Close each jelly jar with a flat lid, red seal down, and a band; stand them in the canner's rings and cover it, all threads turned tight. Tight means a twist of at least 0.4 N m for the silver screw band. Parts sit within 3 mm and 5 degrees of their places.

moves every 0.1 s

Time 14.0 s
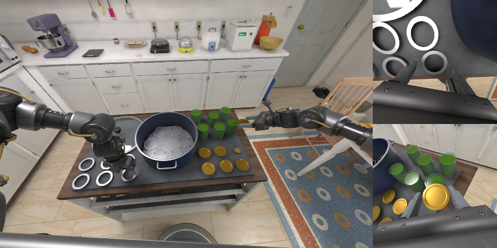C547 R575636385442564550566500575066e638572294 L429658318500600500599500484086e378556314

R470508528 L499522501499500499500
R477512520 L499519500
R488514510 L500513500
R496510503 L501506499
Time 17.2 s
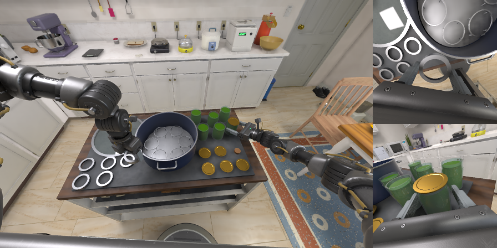C547 R565654394426521564566500575076e622602294 L443629324500600500591500458072e388534318

R500500500500500500460
R500500500500500500490
R500500500500500500490
R500495499500500500490 L505497502e506494502
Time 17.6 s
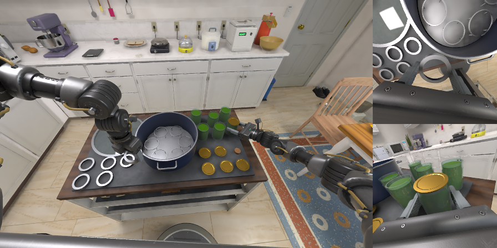C547 R565654394426521564566500575068e622603293 L443629324500600500591500458072e388534318

R500485497 L514490505
R500470494 L524483509
R501456490 L532477512
R499447485 L535475513
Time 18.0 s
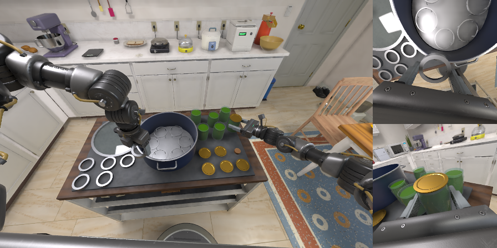C547 R565642391427521565566500575068e629597290 L453622328500600500591500458072e396529321

R496442482 L537473514
R486448479500501500500 L537474514
R474456476 L537473515e536479504
R461469473 L537474515
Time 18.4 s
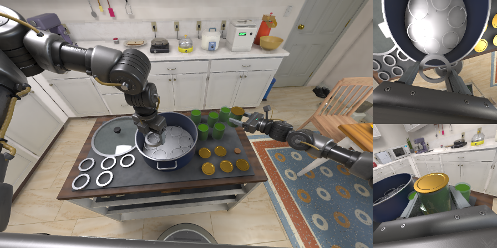C547 R558622382428522566567499574068e639587285 L468611335500600500591500458072e410521324

R454483473501500501500 L537474515
R448493472 L538475515
R447496473 L539477516e540484498
R448496474500500501500e485514511 L540481516e544480495
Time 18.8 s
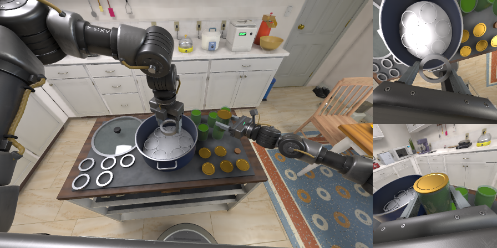C547 R538619370428521566567500574068e637590285 L484601341500600500591500458072e426514324

R448497474e482516512 L541484517e546483494
R448496473e478519513 L543488517e547491495
R448497473500501500500e474523513 L543492517
R453497476e474522512 L539496516
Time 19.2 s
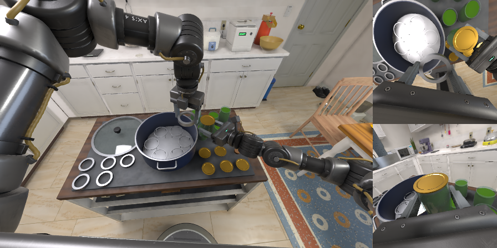C547 R517618360429521567568500573068e628598290 L501597349500600500591500458072e445510323

R460497480 L533498514
R474498487 L524502509
R488498493 L515504505
L507506503
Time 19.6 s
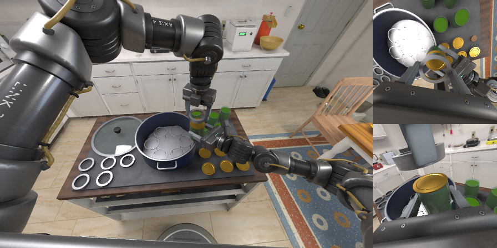C547 R508618355429521567568500573068e621604293 L510598353500600500591500458072e457512322

R500499499 L502505501
L500503500
hold
hold
hold
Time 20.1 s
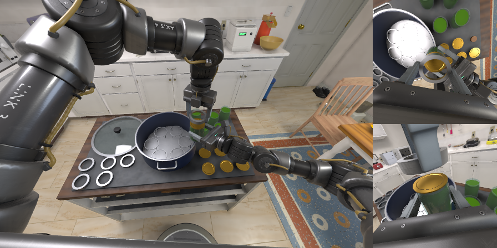C547 R508618355429521567568500573068e621604293 L510599353500600500591500458072e458514322

hold
hold
L500510499
L500520498
L500523498
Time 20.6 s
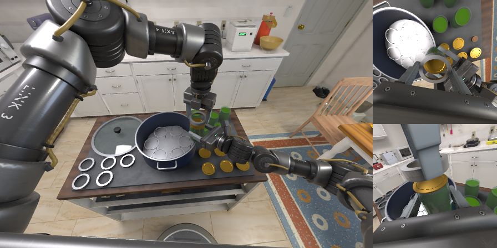C547 R508618355429521567568500573068e621604293 L511603353500600500591500458072e458516323

L500519500
L500511500
L500504499
R500498499
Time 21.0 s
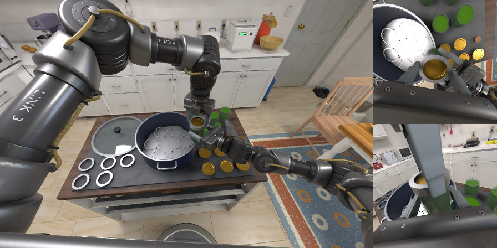C547 R508618355429521567568500573068e621604293 L511608353500600500591500458072e458520324

hold
hold
L500502500
L500504500500503500500
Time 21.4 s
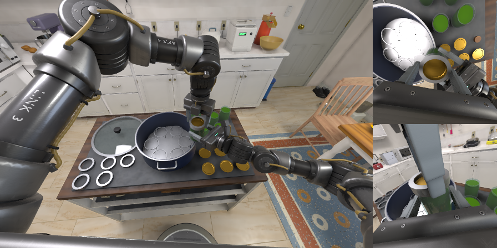C547 R508618355429521567568500573068e621604293 L511608353500600500591500458073e458520325

R500498500501497500500 L500504500500523500500
R499498499501493500500 L499502499500544501500e506489494
R499497498501490500500 L499501499500557501500
R500496498500490500500 L500501499500560501500
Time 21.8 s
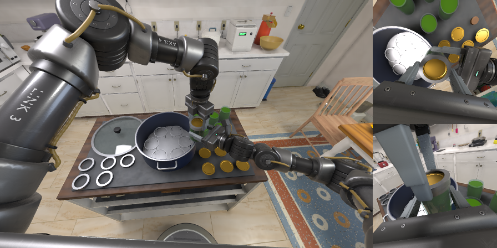C547 R508618355423521561562500578068e623601294 L511609353501600500559500419072e459517323

R500497498500490500500 L500501499500559501500e509486491
R499497498500490500500 L500501499500560501500e507491494
R499497499500491500500 L499501499500559501500e503497498
R500497498500491500500 L500501499500559500500e502500500
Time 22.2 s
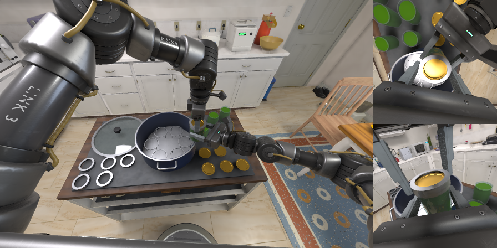C547 R508618354416521549550500586068e625596295 L510609353500600500480500402072e461513321

R499498499500491500500 L500502500500559500500e502500499
R499497499500490500500 L500501499500560500500e501501500
R499497499500490500500 L500501499500560501500e500503501
R500497499500490500500 L500501499500560500500
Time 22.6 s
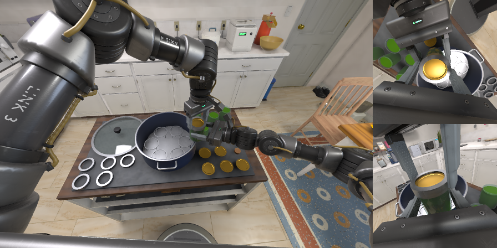C547 R508618354409521537538499593068e625592297 L511609353500600500414500449072e461513321

R499498499500491500500 L500502499500559500500e502500500
R499498499500491500500 L499501499500559500500e501500500
R499498499500491501500 L499502499500559501500e501503501
R500498499500491500500 L500501499500560501500e501502500
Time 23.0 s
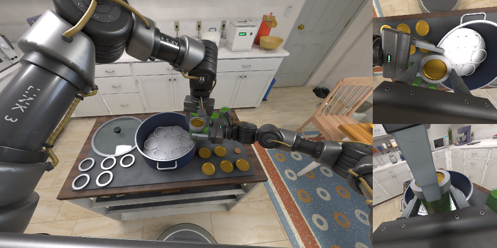C547 R507618353405521524525499597068e624590300 L511609353500600500404500529072e461513321

R500498499500491500500 L500501499500559500500e500502501
R500498499500490500500 L500501499500559500500e500501501
R500498499500490500500 L499501499500559501500e501501500
R500498499500491500500 L499501499499560501500e501501500
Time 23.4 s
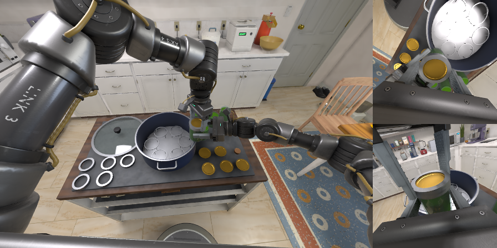C547 R507618353403521511511499599068e622587303 L511609353500600500457500590072e461513321

R500498499500491500500 L499501499499560501500e500502501
R500498499500491500500 L499501499500559500500
R501498499500490500500 L499501499500559500500e501499499
R500497499500490500500 L499500499499559501500e501502500
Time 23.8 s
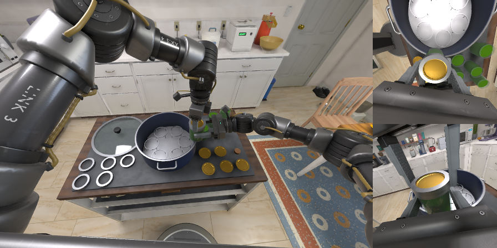C547 R507618353402521500500499600068e619584307 L511609353500600500529500596072e461512320

R501498499500491500500 L499500500499559501500
R501498500500492500500 L499501500499555501500
R501498499500494500500 L499501499500535500500
L499500499500514500500
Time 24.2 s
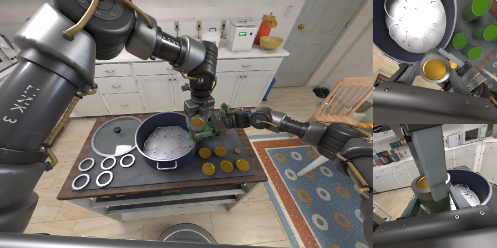C547 R507617352403521486486500599068e615581311 L511609353500600500590500544072e463510319

hold
R500498500 L499501499500500501500
hold
hold
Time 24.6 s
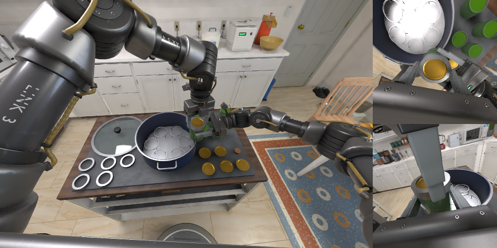C547 R507617352403521486486499599068e615581311 L511609353500600500591500542072e463510319

L499500499500515501500
L499500499500528501500
L499501499500523501500
hold
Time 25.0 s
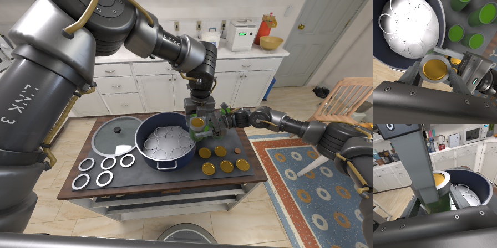C547 R507617353403521486486499599068e615581311 L511609353500600500599500517072e464509318

hold
hold
R500498499500495500500 L499501499500506500500
R501498498500491500500 L499500499500511500500
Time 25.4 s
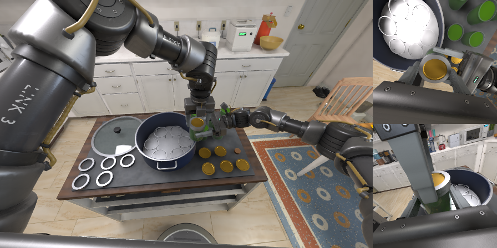C547 R507617352404521484484499599068e614581312 L511609353500600500599500513072e464509318

R500498499500488500500 L499500499500508501500
R500498499500489500500 L499501499500503501500
R500499499500492500500
hold
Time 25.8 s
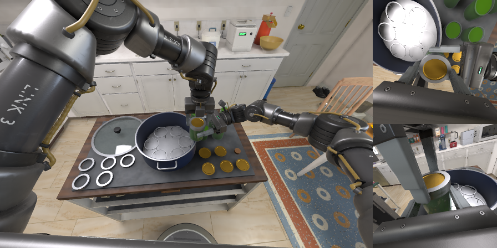C547 R508617352407521470469499595068e608577317 L511609353500600500600500504072e465508317

R501498499
hold
hold
R500499499500493500500
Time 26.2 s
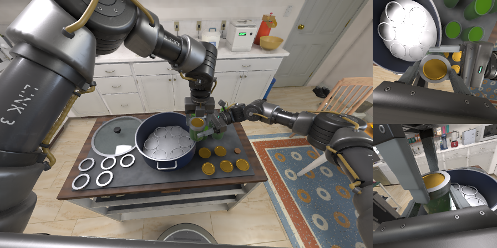C547 R508617352407521469469499595068e607577317 L511609353500600500600500504072e465508317

R500499498500485500500
R500499498500480499500
R500498499499481499500
R500498499500488499500 L498500500
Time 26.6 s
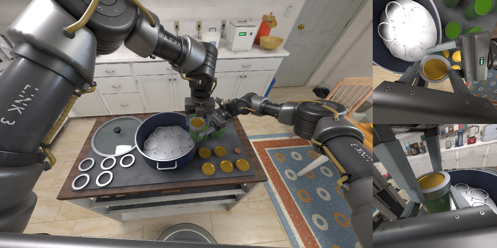C547 R508617351417521449447499585068e593570324 L511609353500600500600500504072e465508317

hold
hold
R502498499
hold
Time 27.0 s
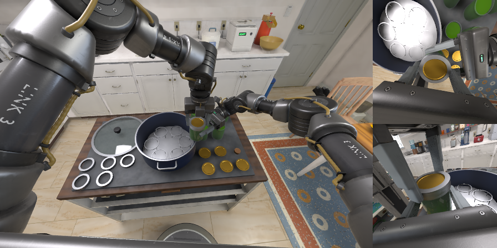C547 R508617351419521446444499583068e590569326 L511609353500600501600500505072e464508317

R499499500500495500500
R499499499499488500500
R500499499500483499500
R501499499500481499500
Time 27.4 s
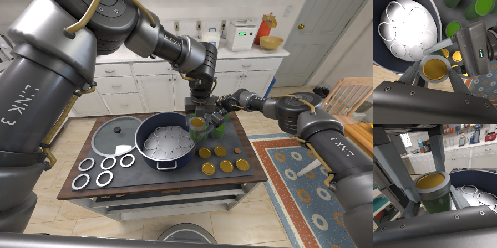C547 R508617351425520437436499577068e579568328 L511609353500600500600500505072e465508317

R501498499500485499500
R501498498500492499500
hold
hold
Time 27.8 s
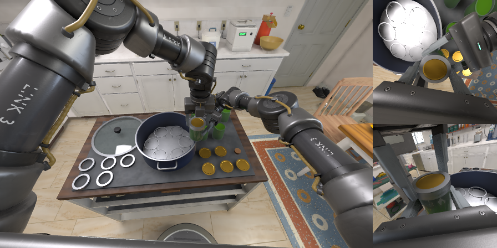C547 R508617351437521425424499565068e569569328 L511609353500600500600500505072e465508317

hold
L499501499499500501510
hold
hold
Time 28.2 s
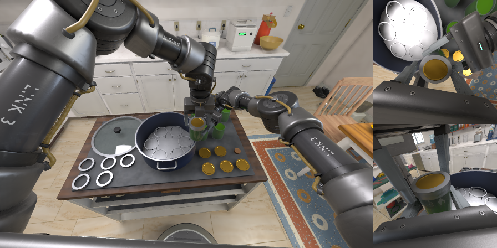C547 R508617351437521425424499565068e569568329 L510610353500600500600500505082e465508317

L501499500
L501499500501496500500
R500499500 L500499500501477500500
L500499499500455500500
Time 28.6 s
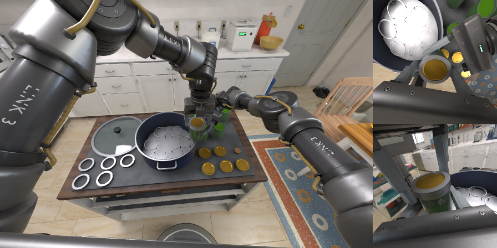C547 R508617351437522426424499565068e568568329 L510609353500600500599500517082e464509318

L500500499500443499500
L500500500500445500500
L500499500500464500500
hold
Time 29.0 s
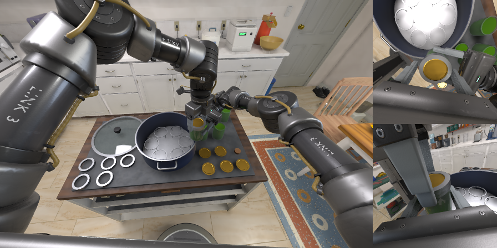C547 R508617351437522425424500565068e569568328 L511609353500600499565501576082e462513321

L500500499501498500500
hold
L500500499
L500499499500500500460
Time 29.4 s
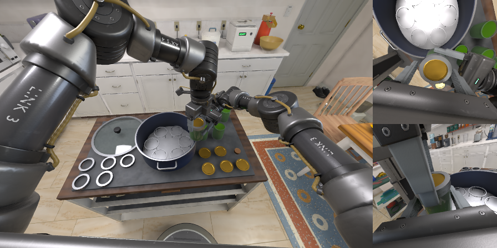C547 R508617351437522425424500565068e569569329 L510610353500600500563500577082e461513321

L500499499500500500460
L500499499500500500460
R501499500499500500500 L500500499500500500490
L500500499499508500490
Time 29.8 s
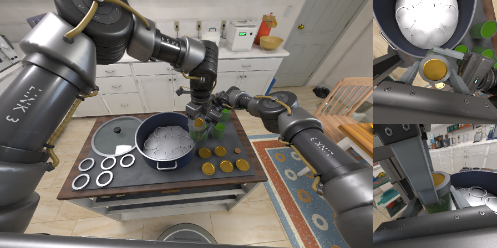C547 R508617351437521425423500564068e568569329 L511609353500600500563500577073e461513321

L500500499499523500490
L499499498500527500500
L500499498500519500500
hold
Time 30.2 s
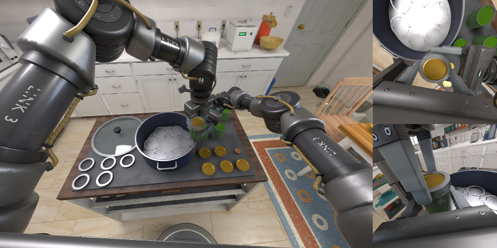C547 R508617351435521427426500567068e570568329 L511610353500600500580500560073e462512320

L499499498
hold
hold
hold
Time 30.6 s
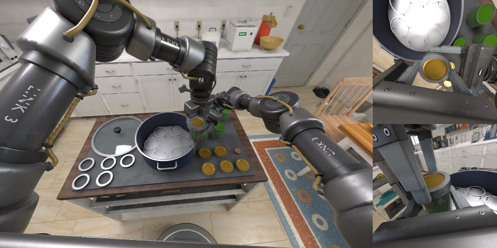C547 R508617351435521427425500566068e570569328 L511610353500600500581500559072e462512320

R502499498500497500524
hold
hold
hold
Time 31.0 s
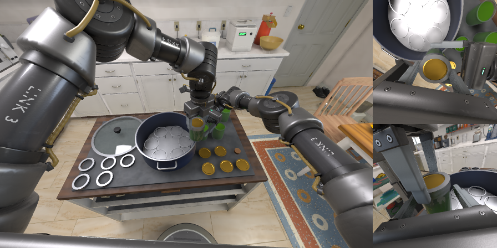C547 R509617351436521426424500565092e569569329 L511610353500600500582500557072e462512320

hold
hold
R500500499500501500500
R502500501500508500500
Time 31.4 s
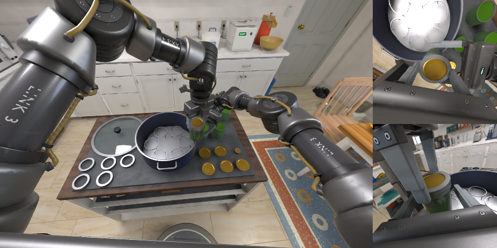C547 R509617351437521426424500565092e569569329 L511610353500600500582500557072e462512320

R504499503500515501500
R507499505501519501500
R508500505501521500500
R507499505500521500500
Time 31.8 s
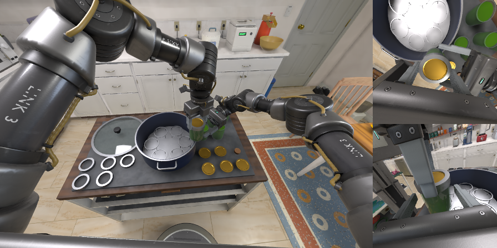C547 R511617353418521446445499583092e588568326 L510610353500600500582500557072e462512320

R508499506500520500500
R515499509500514499500
R524500511501508498500 L498498500
R531504511502508495500 L490498505500498500500
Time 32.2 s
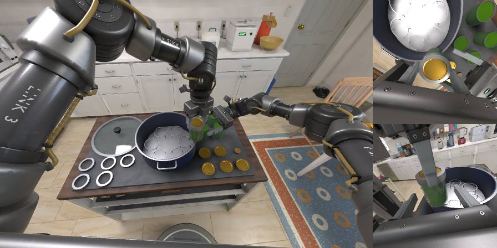C547 R518617357411523461460500592092e603571321 L510610353500600500582500557072e462512320

R534511508503512491500 L479498511500495500500
R532520502503515489500e538502478 L467498518500493500500
R527528496503515488500 L460498522500491500500
R524533492503515488500 L455498525501490500500
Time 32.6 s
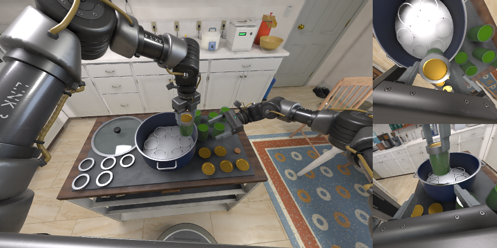C547 R530626358409538481480500598092e617571313 L496610361500600500575500566072e453512322

R522533491502516488500 L454498525501490500500
R522534491501516488500 L453498525500490500500e469505507
R521534491500516488500 L454498525500490500500e469510508
R519535493500516488500 L455499525500490500500
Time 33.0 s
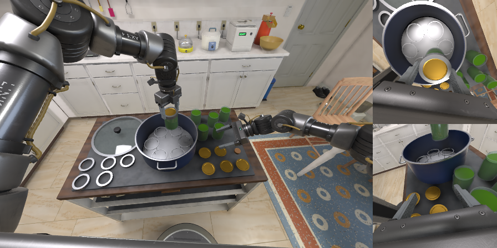C547 R539640355415553502502500600092e628574303 L477610371500600500565500576072e440514325

R517537494499515488500 L455501524500490500500
R513535495499513490500 L458510523500490500500e479515506
R508530497499510492500 L464522520500490501500e482526509
R504519498 L477536513500490501500
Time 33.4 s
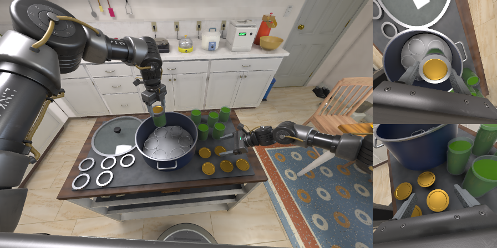C547 R544654353424564515519500598092e632579299 L461616379500600500554500584072e432521328

L489542506501491500500
L497540501501493500500
R500499499500500500500 L500530499500496500500
L501515498500498500500
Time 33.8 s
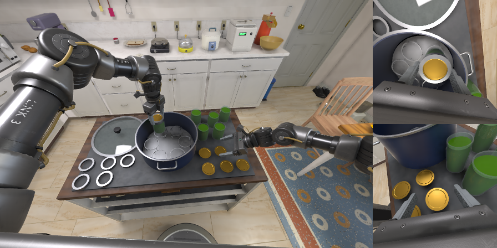C547 R544655353425564515519500598092e632579298 L459632380500600500546500589072e430533331

hold
L501498500
hold
hold
hold
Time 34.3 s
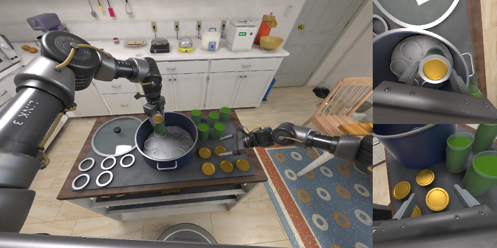C547 R544655353425564515519500598092e632579298 L459632380500600500546500589072e430534331

R499508500500500500488 L501505499500492500500e499510502
R498516500 L502513500500485500500e498519503
R498519499 L501518500500481500500e497524503
R500516499 L500517501500482500500e498522503
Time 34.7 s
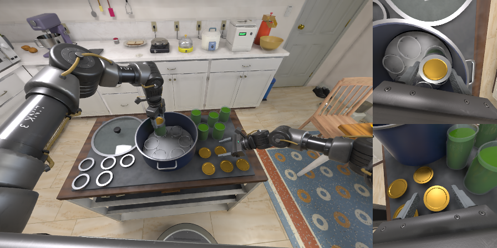C547 R544659353425564515519500598080e630582299 L460637380500600500530500595072e430540332

R501509499 L500516500500487500500e500517502
L501513499500493500500
L501509498
hold
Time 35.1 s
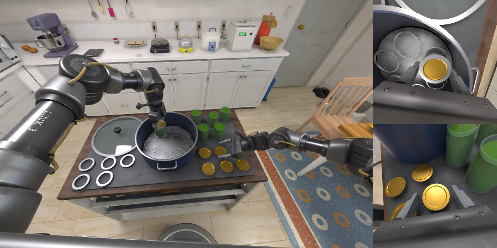C547 R544662353425564515519500598080e629584299 L460643380500600500518500598072e430546333

hold
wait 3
R499499499 L500497498
hold
L499497499
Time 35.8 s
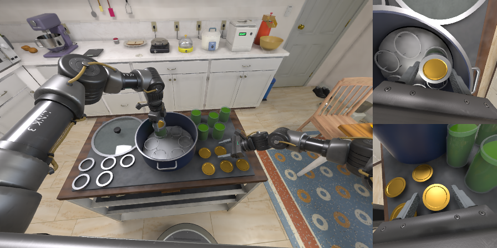C547 R544662353425564515519500598080e629584299 L460643380500600500518500598072e430546332

hold
hold
hold
R500499500500500500484 L501498500500500500511
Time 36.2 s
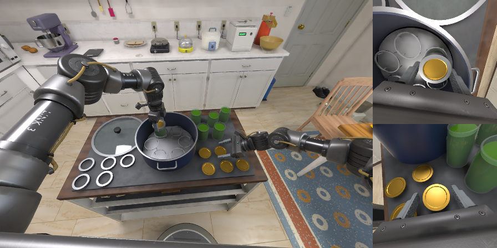C547 R544662353425564515519500598080e629584299 L460643380500600500518500598072e430546332

hold
L500498499
hold
R500500499500500500496
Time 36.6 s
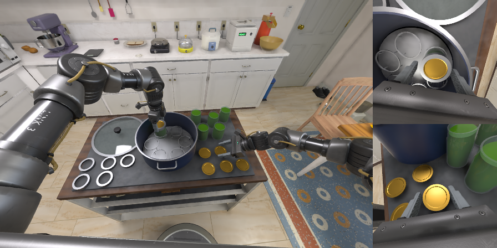C547 R543662353425564515519500598066e629583299 L460642380500600500518500598083e430546333

hold
R501495501500501500500 L500495500500499500500
R502485502500503500500 L500487499500497500500
R504474505500508500500 L497477497500492500500
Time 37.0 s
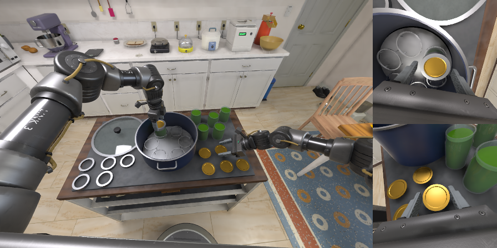C547 R544658353425564517522500597066e630582298 L460639380500600500515500599083e429544332

R507465508500514499500 L494472492500486500500
R510462513500518500500 L489472487500482500500
R513464517500519500500 L483478481500480500500
R517469523500519500500 L478487477500480500500
